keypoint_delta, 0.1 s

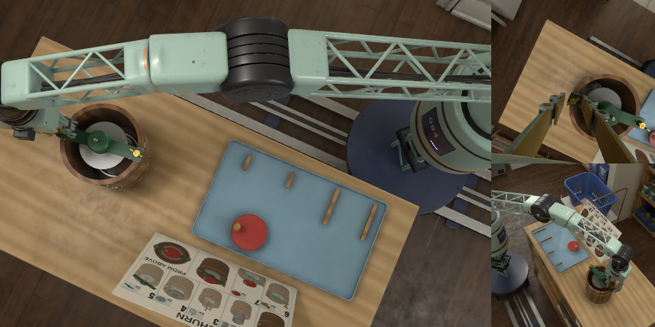R -441 1271 265, 0 100 0, 100 0 -8, 44. Base. Camera 1506, 1 99 14, 100 -1 0

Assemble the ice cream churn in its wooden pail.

R501499500501501479498501521 B500500500
